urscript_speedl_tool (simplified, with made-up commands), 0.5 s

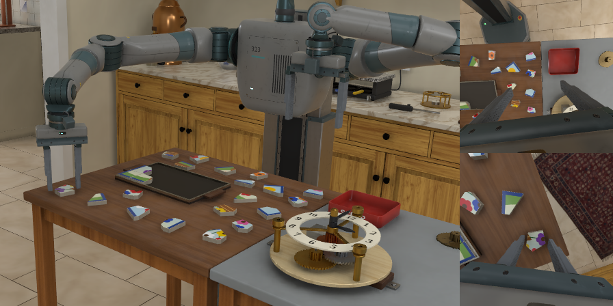R -430 583 1560, 0 100 0, -94 0 -34, 63. L 228 364 1520, 0 100 0, 85 0 -53, 128. Base. Camera 607, 1 29 96, 100 -4 0

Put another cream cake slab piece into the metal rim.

right: speedl(in_tool([0.001, 0.001, 0.001, 0.00, 0.00, 0.00]), a=5)
right: rq_move(164)
left: speedl(in_tool([0.000, 0.000, 0.000, 0.00, 0.00, 0.00]), a=5)
left: rq_move(0)
set_base([0.000, 0.000, 0.000])
